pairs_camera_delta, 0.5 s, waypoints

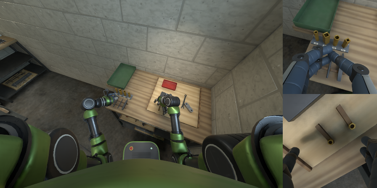R 165 119 844, 0 53 85, 56 70 -43, 121, tips 0 -70 146, 12 68 147, -12 68 147. L -220 13 770, 14 -27 95, 98 15 -10, 0, tips 0 5 145, 12 -4 146, -12 -4 146. Base. Head 0 58. Camera 848, 0 -53 -85

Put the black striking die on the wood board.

R: position x=+18 y=-24 z=-4 rotation rx=+5.0 ry=+1.4 rz=-6.4 grip=-2 thumb thumb_x=+0 thumb_y=+1 thumb_z=-1 index index_x=+0 index_y=-1 index_z=-1 middle middle_x=+0 middle_y=-1 middle_z=-1 | L: grip=+1 thumb thumb_x=+0 thumb_y=-2 thumb_z=-1 index index_x=+0 index_y=+1 index_z=-1 middle middle_x=+0 middle_y=+0 middle_z=+0 | base forward=+0 left=+0 turn_left=+0.0
